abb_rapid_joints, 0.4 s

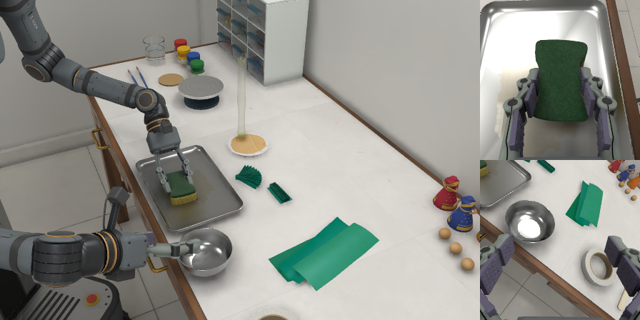R joints 23 13 78 66 -76 88, 622 -129 186, 38 77 -51, 91 -21 36, 106. L joints -14 19 98 62 -50 119, 473 186 29, 54 -54 -64, -71 -71 0, 47. Torso joints 759. Camera 919 -650 825, -25 75 -61, 95 32 0
T_ROB_R: MoveAbsJ [23.2,12.9,78.3,66.2,-76.5,87.9], vmax, fine, tool0;
T_ROB_R: g_MoveTo 105.9;
T_ROB_L: MoveAbsJ [-14.2,19.4,97.7,61.5,-50.2,119.3], vmax, fine, tool0;
T_ROB_L: g_MoveTo 47.1;
Set_torso [759.4];

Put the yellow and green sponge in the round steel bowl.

T_ROB_R: MoveAbsJ [23.6,12.8,77.7,66.1,-76.5,87.7], vmax, fine, tool0;
T_ROB_L: MoveAbsJ [-16.4,27.3,96.6,71.0,-47.4,116.6], vmax, fine, tool0;
T_ROB_L: g_MoveTo 45.0;
